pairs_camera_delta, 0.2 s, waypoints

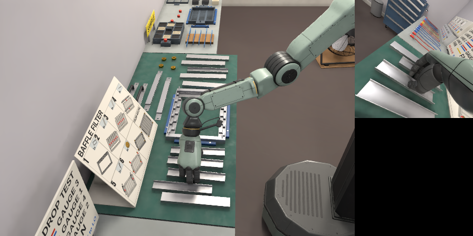R 64 215 1175, 5 74 67, -18 67 -72, 12, tips 20 40 148, 31 72 150, 8 71 149, -13 48 80. Base. Camera 976, -6 -74 -67

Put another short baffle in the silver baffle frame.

position x=+0 y=+1 z=+1 rotation rx=+0.4 ry=+0.0 rz=-0.7 grip=-8 thumb thumb_x=-1 thumb_y=+7 thumb_z=+0 index index_x=+0 index_y=-5 index_z=+0 middle middle_x=+0 middle_y=+1 middle_z=+1 ring ring_x=+0 ring_y=+0 ring_z=+0 | base forward=+0 left=+0 turn_left=+0.0
